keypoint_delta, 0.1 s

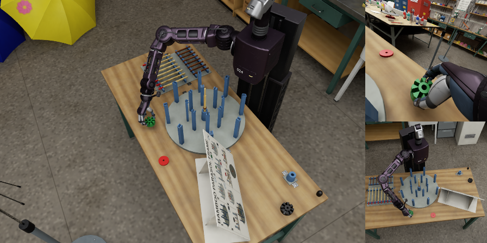R -253 1271 932, 30 91 -29, -70 0 -71, 47, tips 13 8 105, 20 68 105, 5 68 105, -8 34 49, -18 34 44. Base. Camera 1310, -5 81 59, 100 6 0

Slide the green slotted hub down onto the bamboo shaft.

R509449499491500497516500513t502519498i499489499m500491498r500501499l500501499 B500500500
